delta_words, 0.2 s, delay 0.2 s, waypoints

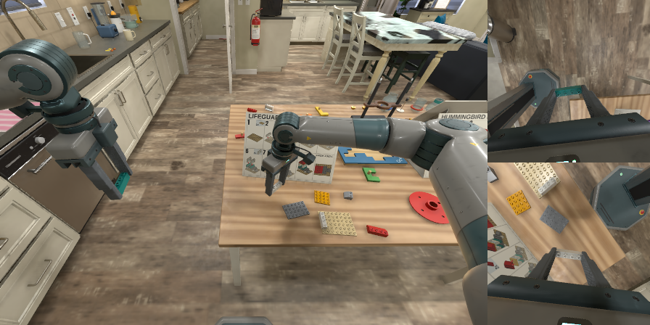R 117 563 438, 0 100 1, -74 0 -67, 63. L -298 363 295, 0 100 0, -8 0 100, 63. Base. Head 0 45. Camera 711, 0 71 71, 100 0 0

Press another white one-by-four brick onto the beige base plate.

R right 68 up 1 near 18 ccw 9 close 10 L right 0 tipaway 0 close 10 B500500500
